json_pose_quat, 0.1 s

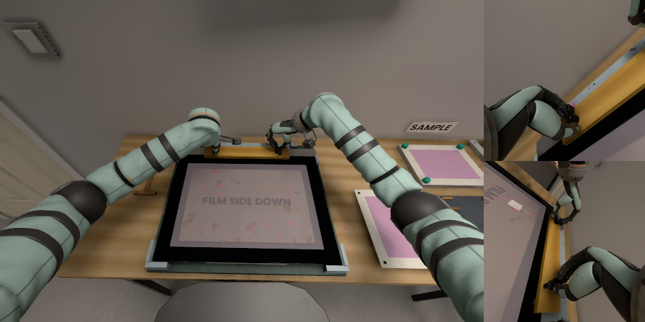R 555 -112 179, 1 0 -100, 52 86 0, 12, tips 10 26 104, 17 49 103, 4 51 99. L 558 88 169, 0 1 -100, -100 -9 0, 22, tips 15 -22 105, 17 -58 105, 4 -56 105. Base. Head 0 48. Camera 101 2 678, 62 0 -79, 0 -100 0
{"right": {"position": [0.555, -0.112, 0.179], "rotation": [0.005, 0.268, 0.963, 0.001], "gripper": 0.012, "thumb": [0.010, 0.026, 0.104], "index": [0.017, 0.049, 0.103], "middle": [0.004, 0.051, 0.099]}, "left": {"position": [0.558, 0.088, 0.169], "rotation": [0.002, -0.740, 0.673, 0.001], "gripper": 0.022, "thumb": [0.015, -0.022, 0.105], "index": [0.017, -0.058, 0.105], "middle": [0.004, -0.056, 0.105]}, "base": [0.000, 0.000, 0.000], "head": [0.002, 0.839]}

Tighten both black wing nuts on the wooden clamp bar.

{"right": {"position": [0.556, -0.114, 0.167], "rotation": [0.001, 0.470, 0.883, -0.002], "gripper": 0.000, "thumb": [0.015, 0.050, 0.094], "index": [0.017, 0.041, 0.100], "middle": [0.004, 0.048, 0.102]}, "left": {"position": [0.560, 0.086, 0.168], "rotation": [-0.003, -0.598, 0.802, -0.001], "gripper": 0.000, "thumb": [0.016, -0.050, 0.093], "index": [0.017, -0.039, 0.099], "middle": [0.004, -0.047, 0.102]}, "head": [0.000, 0.839]}
